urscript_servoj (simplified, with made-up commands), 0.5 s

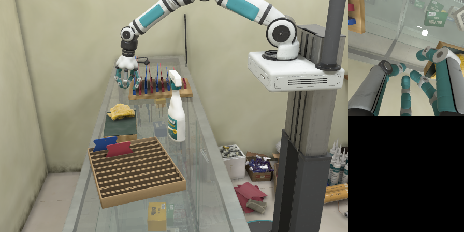R joints 20 55 70 3 46 -76, 729 -236 138, 16 -2 -99, 59 80 8, 15, tips 0 -14 147, 42 -14 147, 10 13 146, -10 13 147, -43 -14 147. Torso joints 966. Base. Camera 590 1444 696, -5 -92 -40, -100 7 -2
servoj([0.3552, 0.9640, 1.2146, 0.0564, 0.8025, -1.3191])
rq_move(231)
set_thumb([0.000, -0.014, 0.147])
set_index([0.042, -0.014, 0.147])
set_middle([0.010, 0.013, 0.146])
set_ring([-0.010, 0.013, 0.147])
set_little([-0.043, -0.014, 0.147])
set_torso([0.966])
set_base([0.000, 0.000, 0.0000])

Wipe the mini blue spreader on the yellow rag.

servoj([0.3404, 0.9919, 1.1779, 0.0645, 0.8055, -1.3386])
rq_move(232)
set_thumb([0.000, -0.014, 0.146])
set_base([0.000, 0.000, 0.0001])
